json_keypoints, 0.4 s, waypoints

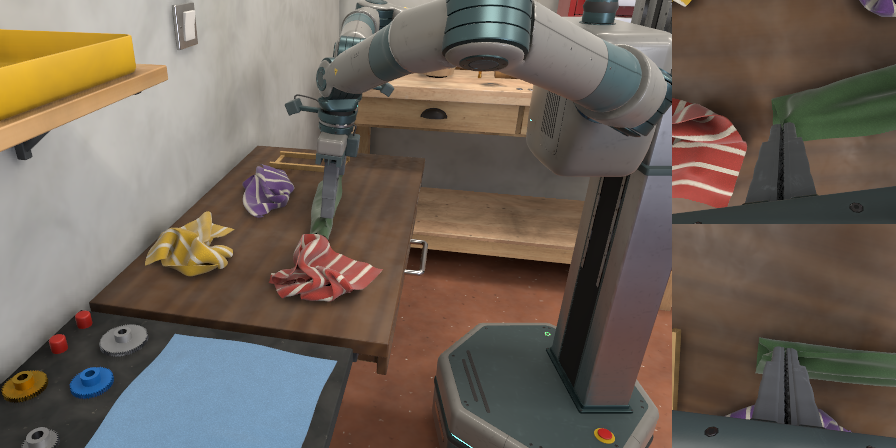R 577 -19 880, 10 -1 -100, 13 99 0, 2. L 603 201 876, 9 -2 -100, -15 -99 1, 2. Base. Camera 594 1177 1333, -1 -89 -45, -100 1 1
{"right": {"points": [565.7, -17.9, 999.7, 575.7, -30.3, 880.2, 578.5, -8.6, 880.2]}, "left": {"points": [591.8, 204.0, 995.2, 600.9, 190.1, 875.9, 604.2, 212.1, 875.6]}, "base": [0.0, 0.0, 0.000]}

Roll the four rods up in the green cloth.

{"right": {"points": [539.7, -14.7, 968.3, 559.5, -29.1, 850.4, 562.1, -9.3, 850.1]}, "left": {"points": [565.6, 209.2, 966.8, 584.8, 194.6, 848.8, 587.8, 214.4, 848.5]}}
